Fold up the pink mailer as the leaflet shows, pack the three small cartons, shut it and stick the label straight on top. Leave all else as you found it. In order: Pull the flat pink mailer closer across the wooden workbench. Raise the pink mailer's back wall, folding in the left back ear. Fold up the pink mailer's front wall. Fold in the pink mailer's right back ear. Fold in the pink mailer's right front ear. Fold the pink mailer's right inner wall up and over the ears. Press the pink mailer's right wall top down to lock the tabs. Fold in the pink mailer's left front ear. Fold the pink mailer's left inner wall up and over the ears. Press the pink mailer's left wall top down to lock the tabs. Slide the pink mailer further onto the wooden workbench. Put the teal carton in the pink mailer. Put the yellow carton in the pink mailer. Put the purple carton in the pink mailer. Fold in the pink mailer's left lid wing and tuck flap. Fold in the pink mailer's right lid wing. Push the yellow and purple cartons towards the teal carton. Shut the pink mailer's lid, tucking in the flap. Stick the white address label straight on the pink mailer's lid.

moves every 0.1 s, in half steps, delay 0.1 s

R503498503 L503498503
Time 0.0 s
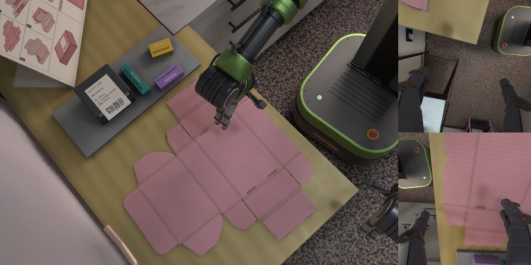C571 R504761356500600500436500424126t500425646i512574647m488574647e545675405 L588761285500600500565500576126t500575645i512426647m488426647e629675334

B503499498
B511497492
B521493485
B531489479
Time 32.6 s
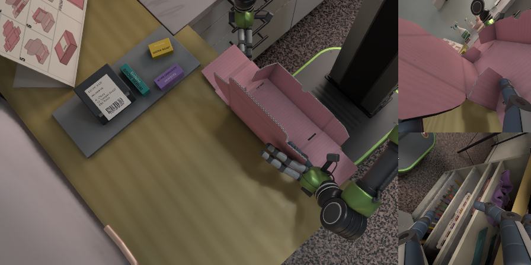C571 R510793409499572431500431428111t500435645i512525647m488602629e583699453 L529758322433513573550581531126t500575645i512427646m488426647e606693333

R511418462498526501500 Li500499500
R516422456498526501500m500506494
R522428451499526498500m500508492
R529434446497524499500
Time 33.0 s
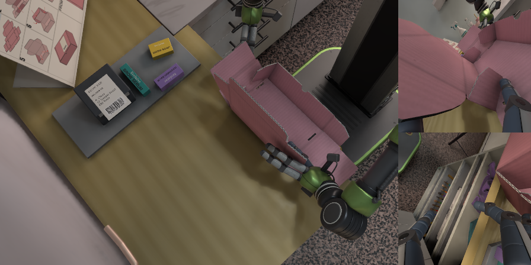C571 R512779403487572432488431429112t500435645i512525647m488602629e590696460 L529758322433513573549581531126t500575645i512426646m488426647e606693333

R534442436498526501500
R539448428496528501500m500502497
R533452434496530500500m500500499
R526454450492532496500m500499501
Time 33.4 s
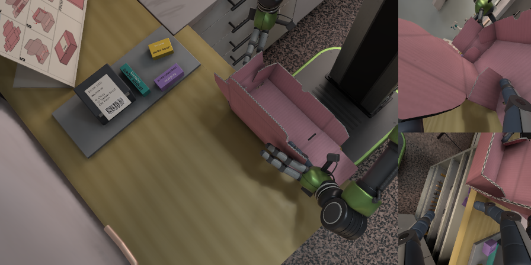C571 R517768391476572435476430432113t500435645i512525647m488605626e588695471 L529758322433513573549581531126t500575645i512426646m488426647e606693333

R519454470489536489500m500501500
R515452482486538484500m500501500 Li500500501
R511460489486540480500i500503501m500498502
R511470489485542478500i500504501
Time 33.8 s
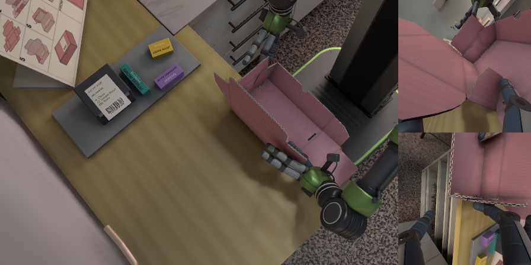C571 R520760386466570437457429444112t500435645i512523646m488605627e584694478 L529758322433513573549581531126t500575645i512425647m488426647e606693333

R512482491485546478500i500505501 Li500501500
R514488491486548475500i500505501 Li500501500
R512492491487546477500i500505501
R509492490489540476500i500503501
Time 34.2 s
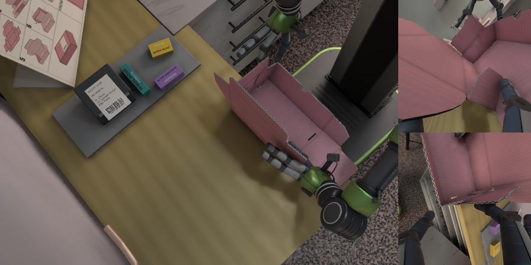C571 R522756385458570442434433466113t500435645i512526647m488603628e584693480 L529758322433513573549581531126t500575645i512426647m488426647e606693333

R497494486494526479500i500501500
R485492478499512481500i500498499
R466490466504502482500i500495498
R456488457508496482500i500495498 Li500500499
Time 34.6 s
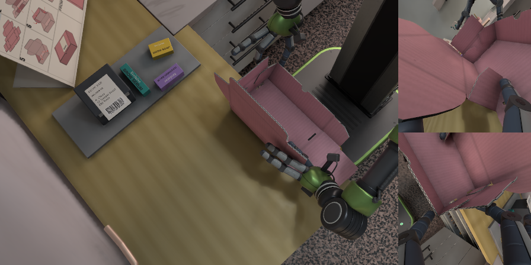C571 R521755382459574446422441479112t500435645i512525647m488603628e583694477 L529758323433513573549581531126t500575645i512426647m488426647e606693333

R468488454514484491500i500496499
R490490457515472501500i500500501 L505516502
R511498460517466511500t500502501i500504503
R522506462521466516500i500508504 Li500499500
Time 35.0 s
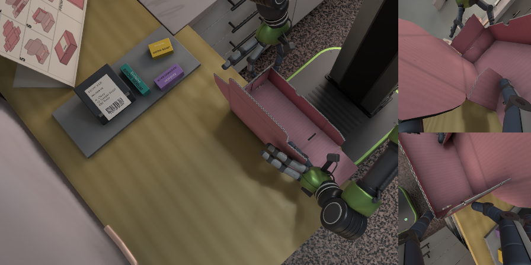C571 R517754375468580449422447466112t500434645i512521645m488603628e575699466 L529758322433513573549581531126t500575645i512427646m488426647e606693333

R524516461527470516500t500504502i500510503
R521528460536476512500t500505502i500509502 Li500499500
R513540467538484509500t500505501i500504499
R508552480535488508500
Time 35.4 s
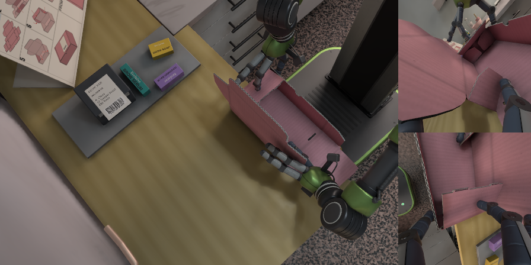C571 R521757369470586458434449445116t500435646i512532649m488603628e567701460 L529758322433513573549581531126t500575645i512426646m488426647e606693333

R504560500528488507500
R502560516522482507500
R500548528521476509500
R500534530520470514500t500496499
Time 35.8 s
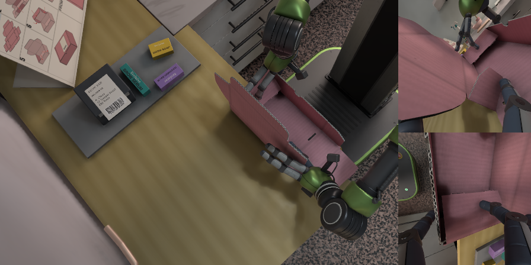C571 R521766369469590470441457431114t500439647i512536648m488603628e563702453 L529758322433513573549581531126t500575646i512426646m488426647e606693333

R499520526521466518500
R499510520523464521500
R497502514521462518500 Lt500526484i500501501
R497498510520460514500
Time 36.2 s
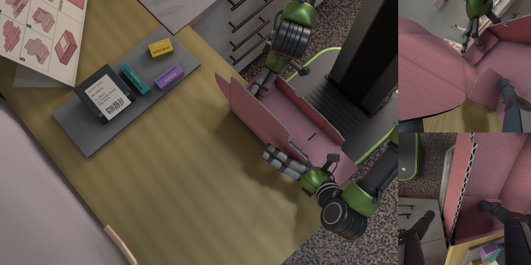C571 R521769373465590474459460418118t500435646i512536648m488603628e563702453 L529758322433513573549581531126t500575646i512426646m488426647e606693333

R496498506518458508500
R495498504517458506500i500495499
R493498503517458506500i500494499
R494498502518458508500
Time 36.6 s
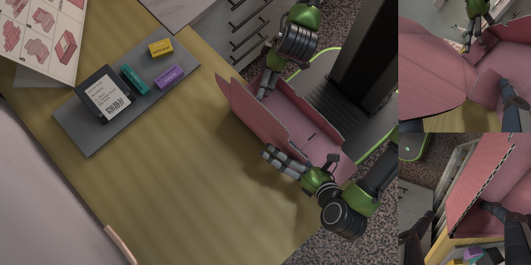C571 R520769374466591475488470406118t500435646i512536648m488603628e562702453 L529758322433513573550581531126t500575646i512426647m488426647e606693333

R494498500518458508500i500493499 Lt500526483
R496498500518458508500i500493498 Li500500499
R493498498516458509500
R495498498515456507500
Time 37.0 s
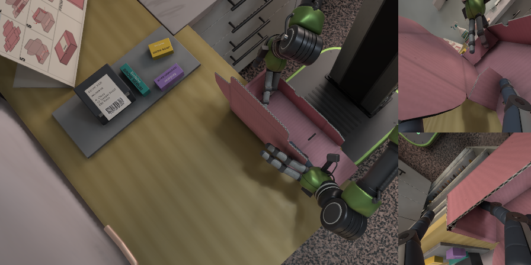C571 R518768374468592476514480403117t500435646i512535647m488603628e562702452 L529758322433513573550581531126t500575646i512427647m488426647e606693333

R495498498515456507500i500494499
R495498498515456507500i500494499 Li500499500
R494498496516456509500i500493498
R496498495516456509500 Li500499500
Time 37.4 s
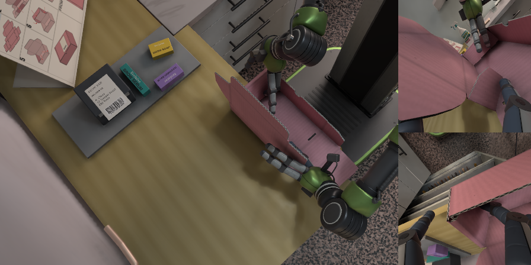C571 R517768373470592477537489408117t500435646i512534646m488603628e562702453 L529758322433513573550581531126t500575646i512426646m488426647e606693333

R495498493516454509500
R495498493514456508500
R499498496510470505500
hold
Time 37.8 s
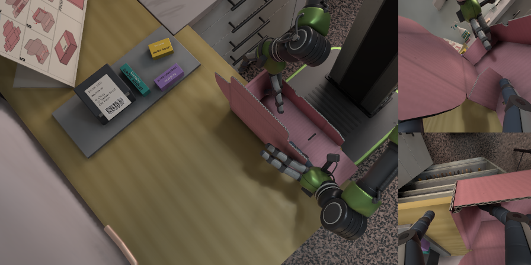C571 R516767372471593478561500421116t500435646i512532646m488603628e562702453 L529758322433513573550581531126t500575646i512425646m488426647e606693333

R501500502
Li500501501
Ri500494498
hold
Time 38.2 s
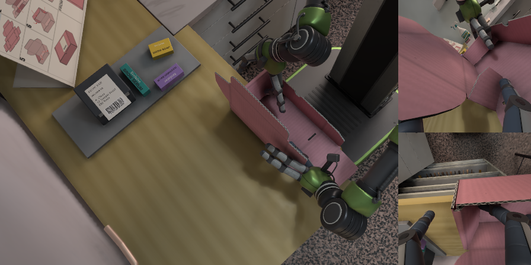C571 R516767371472593478566502425116t500435646i512532645m488603628e562702454 L529758322433513573550581531126t500575646i512425647m488426647e606693333

Rt500517501i500501502m500489509
Rt500532502i500501502m500481514 Lt500527483
Rt500532501m500481513
Rt500531496m500479511
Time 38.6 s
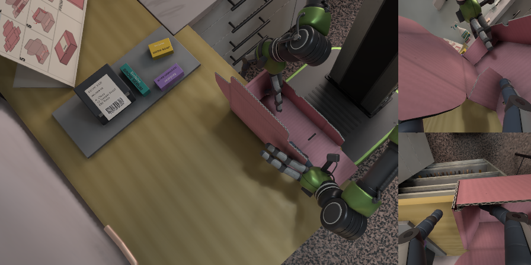C571 R516767372472593478566502425089t500456648i512534647m488591638e562702454 L529758322433513573550581531126t500575646i512426647m488426647e606693333

Rt500530493i500491500m500478510
Rt500529490i500487501m500478508 Li500500499
Rt500524491m500477507 Lt500526483
Rt500524488m500477505 Li500500499
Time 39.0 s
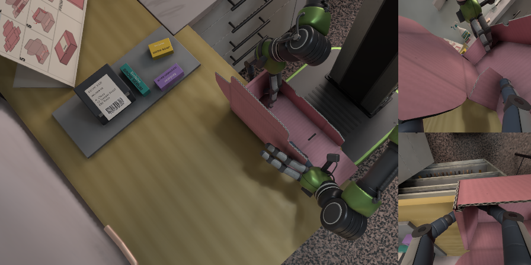C571 R516768372472593478566502425043t500487642i512529648m488566650e562702454 L529758322433513573550581531126t500575646i512427647m488426647e606693333

Rt500525484m500477503 Lt500525483
Rt500525483m500477501 Lt500525484
Rt500524482m500477499 Li500499500
Rt500524482m500477498
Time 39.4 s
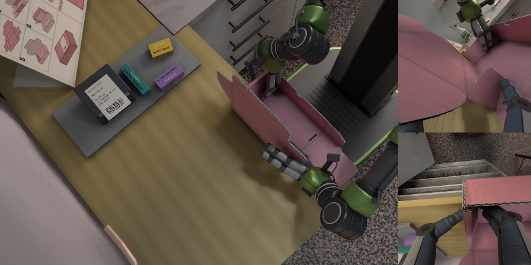C571 R516768373472594478566502425023t500495639i512532649m488538653e562702454 L529758322433514573550581531126t500575645i512427646m488426647e606693333

Rt500523482m500478496
Lt500524485
R501494491496498500500t500497503i500484495m500470490
R499492492489494493500t500507498i500475492m500461485
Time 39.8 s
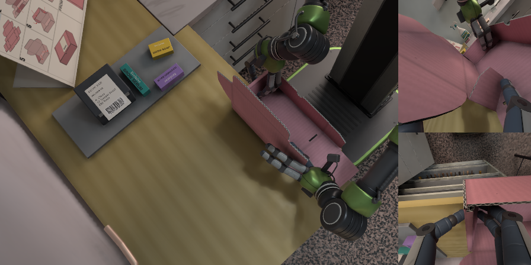C571 R516768373473594478566502425019t500495639i512532649m488530653e562702455 L529758322433514573550581531126t500576645i512426646m488426647e606693333

R498492494486494492500t500517491i500471489m500457481
Rt500522487i500481493m500468485
Rt500523487i500490497m500475488 L503508503494498502500
Rt500522487 L503494501496494501500t500524486
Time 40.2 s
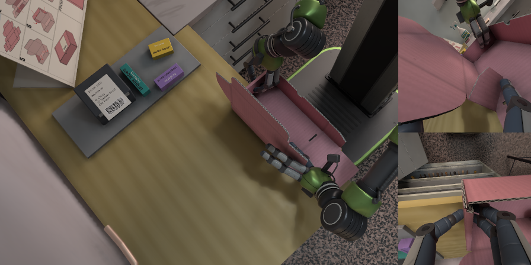C571 R516768372477593472568495427003t500493641i512514643m488512648e563702457 L529758322433514573550581531126t500575645i512426646m488426647e606693333

Ri500491497 L502484499498492505500
Rt500522487 L499480498494494513500t500519488
L494482496489498523500t500513491i500500501
L488484490483502530500t500508495
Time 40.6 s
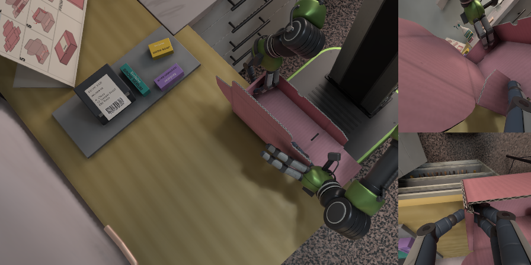C571 R516767372478593471569494427003t500494641i512514644m488514649e563702457 L529755322430511571546582533126t500589638i512426646m488426647e609695335

Rt500522486i500491498 L488488490483502528500t500503498
L490494491t500499501i500501500
L510498486496500506500t500496502
L539498468504498492500t500493504
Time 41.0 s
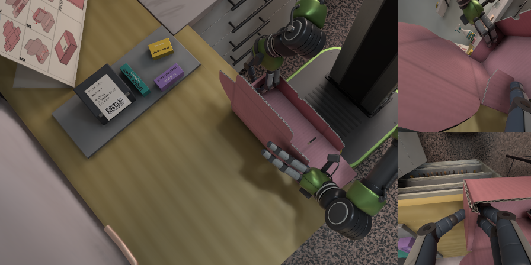C571 R516767372477593471568494427003t500495640i512516645m488514649e563702457 L527753320430506571536589527126t500590638i512426647m488426647e609695335

Rt500521485m500474488 L576498446510496486500t500492505
L603498427513492484500t500491505
L605494433511492489500t500491504
L586486455506492498500
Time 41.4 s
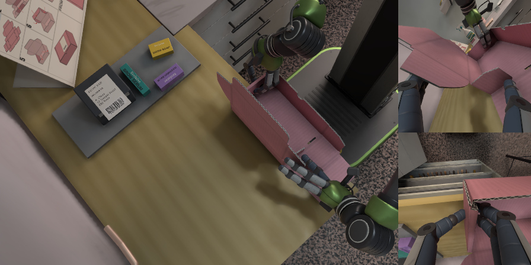C571 R516767372477593471568494427003t500495640i512516645m488514649e563701458 L540753310428508569542584534126t500580643i512426647m488426647e612694332

Rt500522484 L565470486496494517500
L554450514482494539500t500499501
Rm500475489 L553434534471492560500
L555426544463490572500
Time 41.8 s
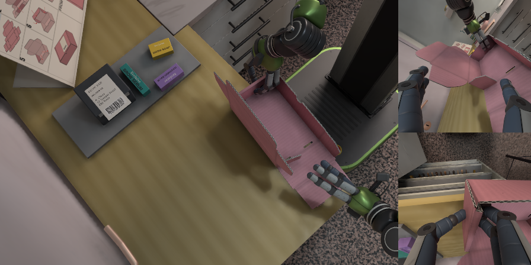C571 R516767372478593471568494427003t500496639i512517645m488514649e563701458 L552747307425501566529590532126t500576645i512426647m488426647e620697336

R501498504 L548432544462490570500
L537446537468492559500
L513464534479494540500
Rt500522484 L487478535
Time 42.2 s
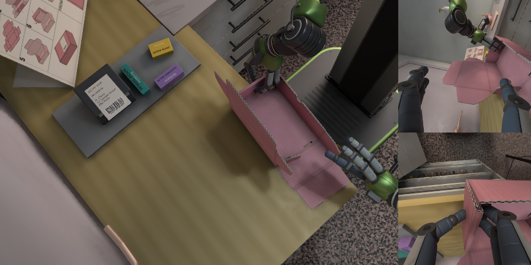C571 R516767372478593471568494427003t500496639i512517645m488514649e563701458 L560736314424487563494599513126t500576646i512426647m488426647e629702355

L456488548
L431492568
L405494589
Rt500523483i500489497m500476490 L384494607
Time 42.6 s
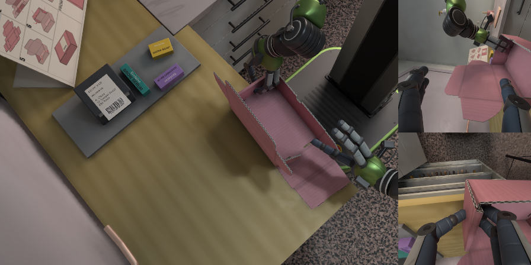C571 R516767372478593471568494427003t500496639i512517645m488514649e563701458 L551733324424483563485599509126t500576646i512426647m488426647e631702362

L366496620
L352498630
L373498611
L423500569
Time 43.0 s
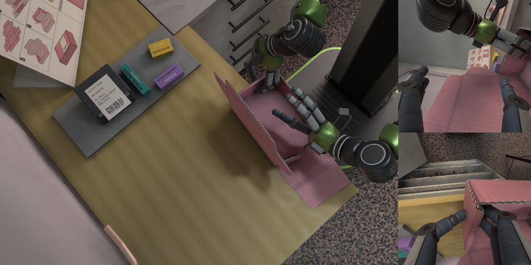C571 R516767372478593471568494427003t500496639i512518645m488514649e563701458 L527732345425483563485598509126t500576646i512426647m488426647e633702365

Rt500523482i500489497
L496500506
hold
hold
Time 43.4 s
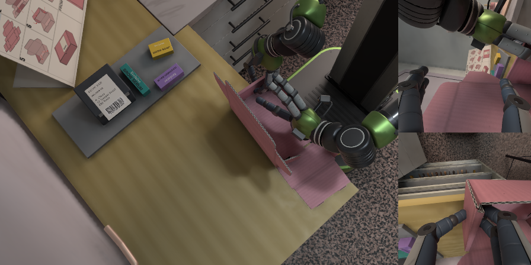C571 R516767372478593471568494427003t500497639i512518645m488514649e563701458 L521733350424483563485598509126t500576646i512426647m488426647e632702364

L501498502
Rt500519486i500491498m500478491 L496500506500502500500
R500502500501502502500t500513492i500495500m500482493 L469506531498510501500
R501504502501504502500t500508496i500498500m500485495 L442514558499518503500
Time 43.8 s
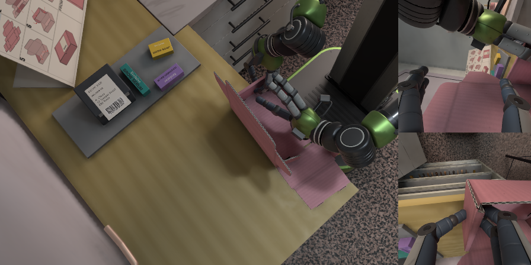C571 R516767372478593471568494427003t500497639i512518645m488514649e563701458 L520732350424483563485598509126t500576646i512426647m488426647e632702364

R501504502503506501500t500505498i500499500m500487495 L439520561498520501500
R501504502503508501500t500503499i500499500m500489496 L455524545500514500500
R502504499t500501500i500499500m500490496 L479528523
R502504499501506504500t500500501i500501500 L495532510
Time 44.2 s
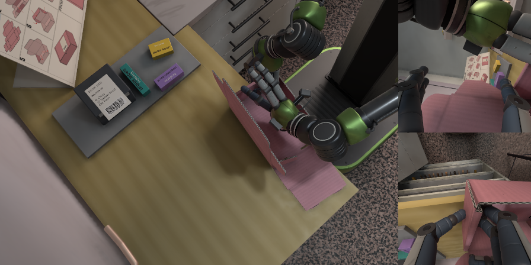C571 R516768372476593473566495425005t500495640i512519646m488514650e563702457 L510736360432482571485598510126t500576646i512426647m488426647e624702359

R503504501503506503500t500500501m500491497 L503530503
R503506501503508501500t500499501i500499499 L506528500
R503508501503508501500 L508528499
R501508502502508499500 L509528501t500506497
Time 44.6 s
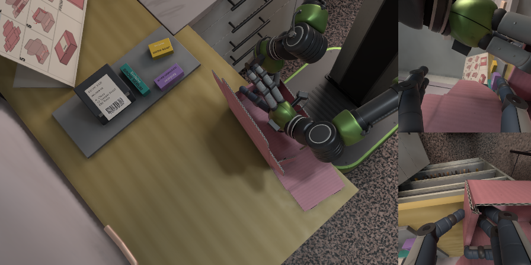C571 R516768372474593475563496422006t500493642i512519646m488514649e562702455 L511741360432482571485598510125t500569648i512426647m488426647e621701358

R501510502502506499500 L507522502499502498500t500510495
R501510504502506499500i500501500 Lt500515493
Lt500520492
L506510504t500523491
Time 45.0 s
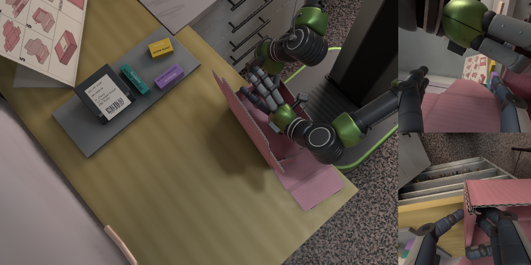C571 R516769372472593476560497420007t500492642i512519645m488513649e562702453 L511743360432481571484598510117t500561650i512426647m488426647e620701357

Lt500526490
Lt500528488
Lt500529487
Lt500530485
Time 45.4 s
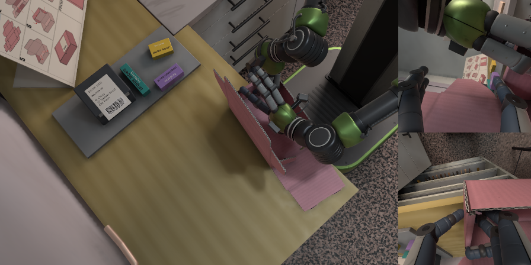C571 R516769372472593476559497419007t500492642i512519645m488513649e562702453 L511743360432481571483598510121t500564649i512426647m488426647e620701357

Lt500532484
Lt500533483
Rt500500501m500493498 L505514502t500534482
R499502503t500500501m500497499 L500504504498504494500t500534480
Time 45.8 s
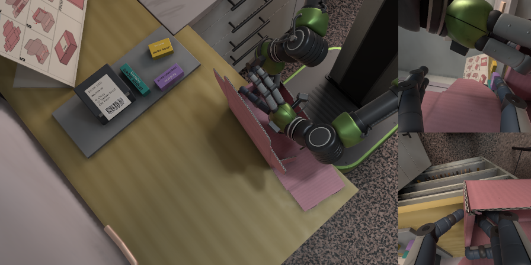C571 R516769372472593476559497419007t500492642i512519645m488513649e562702453 L511742360433480571483598511123t500566649i512426647m488426647e620701357

R499494503t500500499m500501500 L494486507498510494500t500535479
R499474503t500499499i500502500m500502500 L497464499496510495500t500533480
R501454502t500497499i500504500m500503499 L509446484497508497500t500528482
R502436499t500495500i500505500m500503499 L534452453496504495500
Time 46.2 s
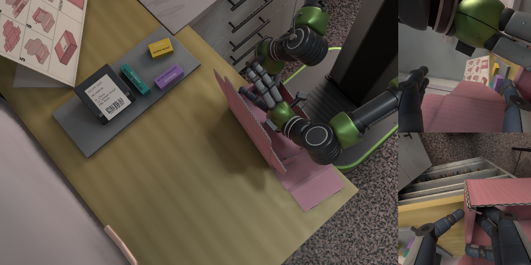C571 R516767372473593477559497419011t500491642i512520645m488517650e562702453 L510737360436482574485598511126t500584641i512426647m488426647e619701356

R505428496498502501500t500487502i500511500m500513497 L561470424493502494500t500511492
R507434491493512494500t500480503i500516501m500518498 L589488401489504489500t500487509
R507448485488524485500t500482503i500512501m500514498 L610502393483506483500t500478514
R502462478477540472500i500505501m500506499 L611508401478508476500t500479513
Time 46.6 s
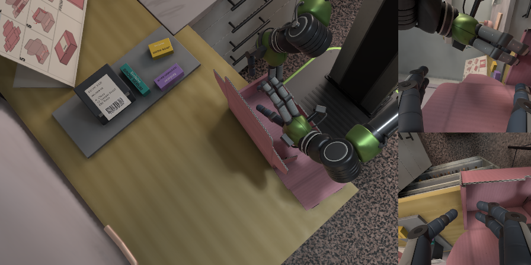C571 R516755371474593476556494417039t500475644i512533646m488530647e562702454 L521733347437488576490599507126t500592636i512426647m488426647e623701356

R500474472471552462500t500495501i500498501 L600516420475510473500t500488506
R499486479476542469500t500497500i500497500 L578538452467512468500t500494503
R500492489487524481500 L557562481456514461500
Rt500499500 L543572505454514464500
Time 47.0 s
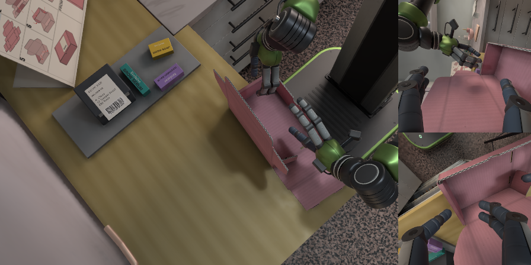C571 R517751366484593467529473408049t500467645i512534647m488533647e561702449 L538738334441513580508599490126t500576645i512426647m488426647e625701355

L537566518464514471500
L536548527477508483500
L535526532488504492500
L535514536
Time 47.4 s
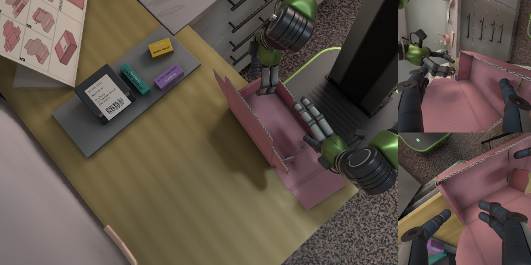C571 R517750366485593467527472408050t500466645i512533646m488533647e561702449 L544749336451538578522592469126t500575646i512426647m488426647e628702359

L531506538
L525504533
L519502527
L512500504
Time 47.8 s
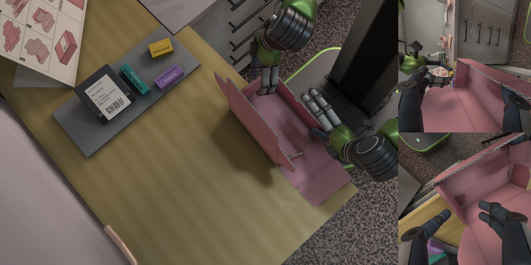C571 R517750366485593467527472408050t500466645i512533646m488533647e561702449 L550751342451539578523592468126t500575646i512426647m488426647e633702365

L511500477
R500500500 L536500429
L572500390
L573498403
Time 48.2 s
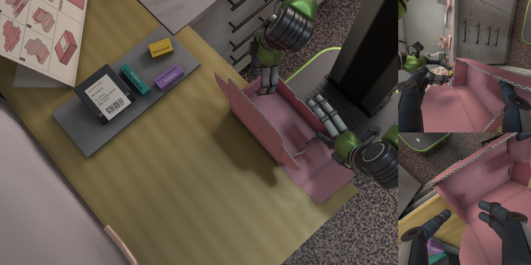C571 R517750366485593467527472408050t500466645i512533646m488533647e561702448 L554751336451539578523592468126t500575646i512426647m488426647e633702364

L546498447
hold
L504500500
hold
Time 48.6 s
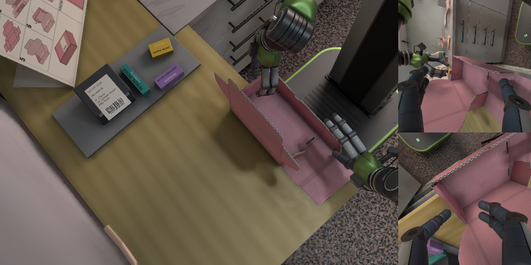C571 R517751366485593467527472408050t500466645i512533646m488533647e561702448 L561751326451539578523592468126t500575646i512426647m488426647e630702360

hold
hold
hold
L500500500
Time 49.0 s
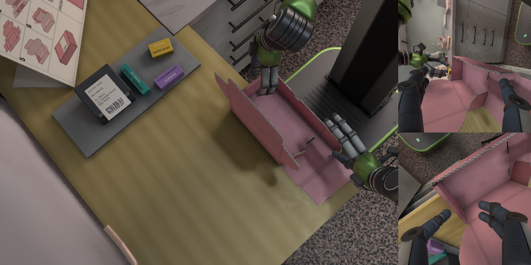C571 R517751366485593467527472408050t500466645i512533646m488533647e561702448 L561751326451539578523592468126t500575646i512426647m488426647e630702360

hold
hold
hold
R499504468488516479500t500506500i500494500m500493500 L512498493499488503500
R496508437478530459500t500512500i500488500m500488500 L525498486496476506500
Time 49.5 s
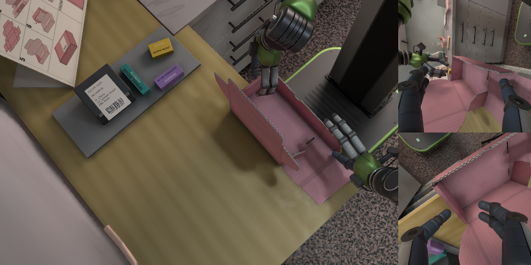C571 R517751366485593467527471408049t500466645i512533646m488533647e561702448 L561751326451539578523592468126t500575646i512426647m488426647e630702360

R495516423478532457500t500512500i500488500m500488500 L533500490492468507500
R498528432484522470500t500501500i500499500m500499500 L533504503491466510500
R503558450492512484500t500508498i500494499m500493499 L536510527488466513500
R505584466t500503500i500497500m500496500 L536516546486470514500
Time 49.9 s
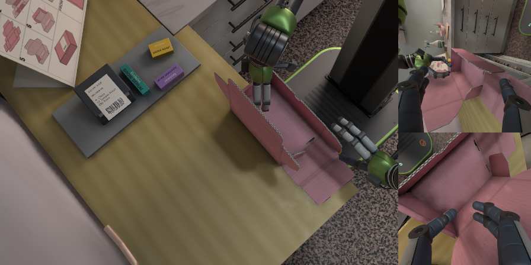C571 R516755352500590457503457410030t500476645i512524646m488523647e556702439 L566752324435539565524592469126t500575646i512426647m488426647e635702368

R506586483t500507498i500494498m500494498 L520512554488478509500
R504572494t500516494i500486496m500487496 L499506549
R501550502t500502500i500499500m500498500 L484502542
R500536504t500507498i500494499m500494499 L478502532
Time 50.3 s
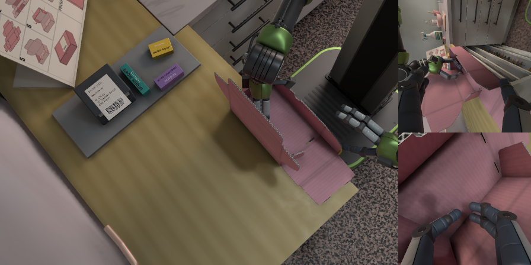C571 R517769349501590456501456410008t500489642i512514644m488513644e554701435 L569754332426540554524591466126t500575646i512426647m488426647e642699384

R500520504t500491504i500505503m500506503 L467500510502502499500
Ri500504502m500505502 L456498484506502498500
R501504504t500489505 L443496468507506495500
Rt500488504 L435496464509510495500
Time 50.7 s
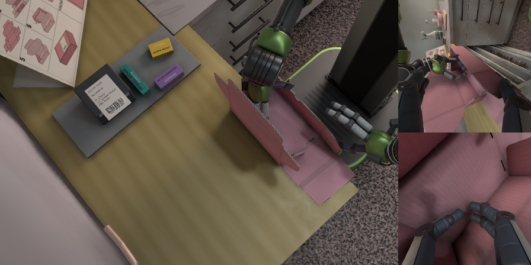C571 R517772349501590456501456410010t500489642i512516646m488516646e554701435 L563754334427540555524591467126t500575646i512426647m488426647e643700382

Rt500486505 L430496479507518495500
Rt500485505 L429496499507522495500
R502506506500500500500t500483505 L435498520504526494500
Rt500482505 L441498537504528494500t500500499
